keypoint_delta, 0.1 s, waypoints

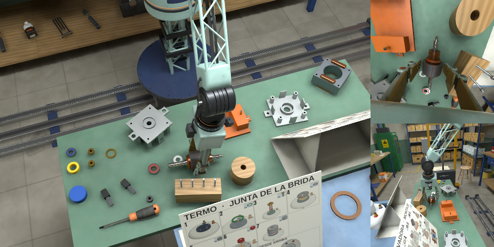R 2 1237 636, -17 99 -3, 19 0 -98, 83. Base. Camera 1286, -2 85 53, 100 3 0

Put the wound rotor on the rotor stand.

R500501500504500474496500525 B500501500
